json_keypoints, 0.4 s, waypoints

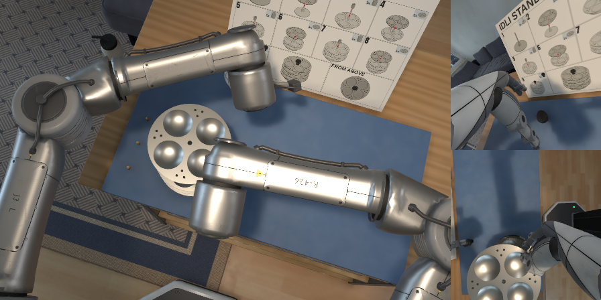R 498 48 182, 55 58 -60, -31 -52 -79, 0, tips 19 50 129, 24 63 132, 4 59 130, -11 43 71. L 742 47 118, 0 0 -100, -87 -50 0, 100, tips 9 9 133, 24 -110 136, 6 -105 135, -11 -44 71. Base. Camera 314 -44 1039, 27 8 -96, 30 -95 0
{"right": {"points": [432.1, -22.1, 253.4, 500.9, 53.4, 189.6, 494.7, 42.9, 173.7], "thumb": [19.0, 49.9, 128.5], "index": [24.2, 62.7, 132.2], "middle": [3.7, 59.0, 129.8], "ring": [-10.6, 43.4, 71.3]}, "left": {"points": [742.7, 46.8, 238.1, 690.4, 16.5, 118.2, 794.4, 76.6, 117.9], "thumb": [8.9, 9.0, 133.4], "index": [24.4, -109.5, 135.7], "middle": [6.2, -105.2, 135.0], "ring": [-11.0, -43.6, 71.2]}, "base": [0.0, 0.0, 0.000]}

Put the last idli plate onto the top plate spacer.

{"right": {"points": [431.1, -20.0, 250.4, 500.9, 53.5, 185.5, 494.7, 42.8, 169.7], "thumb": [26.5, 82.2, 105.1], "index": [21.8, 45.7, 125.7], "middle": [5.3, 46.0, 122.6], "ring": [-10.6, 43.5, 71.8]}, "left": {"points": [742.6, 48.1, 230.0, 692.6, 18.5, 110.5, 792.2, 74.6, 109.6], "thumb": [9.3, 5.4, 133.6], "index": [25.2, -107.4, 135.3], "middle": [6.6, -101.8, 135.2], "ring": [-11.0, -43.6, 70.4]}, "base": [0.1, -0.1, -0.001]}
